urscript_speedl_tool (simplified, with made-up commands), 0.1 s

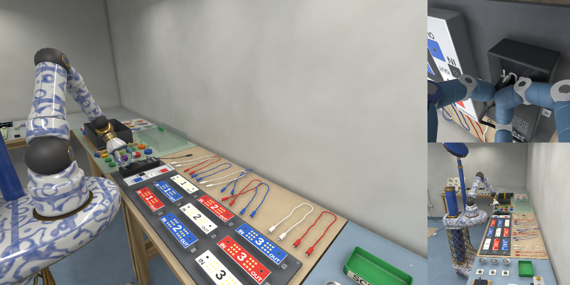R -405 486 885, 54 81 -25, -11 36 93, 3, tips 0 -13 134, 5 2 126, -4 9 133. Base. Camera 538, 1 37 93, 100 -1 0

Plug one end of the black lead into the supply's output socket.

speedl(in_tool([-0.014, -0.007, -0.019, 0.00, 0.00, 0.00]), a=5)
rq_move(255)
set_thumb([0.000, 0.000, 0.000])
set_index([0.000, 0.000, 0.000])
set_middle([0.000, 0.000, 0.000])
set_base([0.000, 0.000, 0.00])
